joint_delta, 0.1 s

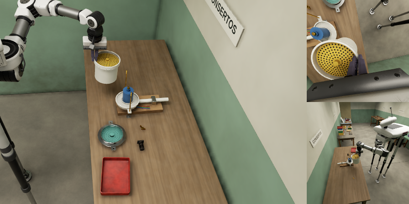R joints -61 105 75 117 69 98 51, 638 0 281, -4 3 -100, -93 36 5, 5. Torso joints 674. Base. Camera 182 -1041 1200, 45 52 -73, 83 -54 13

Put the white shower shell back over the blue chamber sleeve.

R558531480493461503442495 B500500500
